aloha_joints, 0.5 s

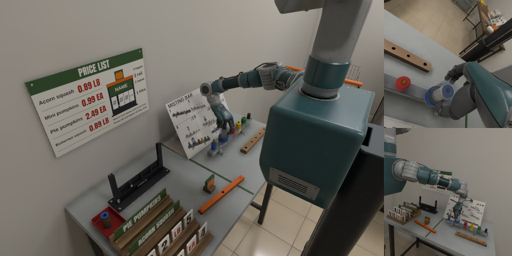R joints 70 50 -95 56 101 -101 -163, 470 -394 126, -1 0 -100, -98 19 0, 57, tips 15 11 124, 23 83 126, 6 83 126, -10 40 66, -22 39 59. Torso joints 887. Base. Camera -9 523 833, 49 -66 -57, -80 -60 0
[1.219, 0.866, -1.659, 0.984, 1.764, -1.768, -2.843, 0.59, 0.015, 0.011, 0.124, 0.023, 0.083, 0.126, 0.006, 0.083, 0.126, -0.010, 0.040, 0.066, -0.022, 0.039, 0.059, 0.887, 0.000, 0.000, 0.000]

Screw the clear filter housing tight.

[1.225, 0.858, -1.673, 0.989, 1.735, -1.774, -2.883, 0.53, 0.015, 0.015, 0.124, 0.023, 0.079, 0.126, 0.006, 0.078, 0.126, -0.010, 0.040, 0.066, -0.021, 0.039, 0.059, 0.887, 0.000, 0.000, 0.000]
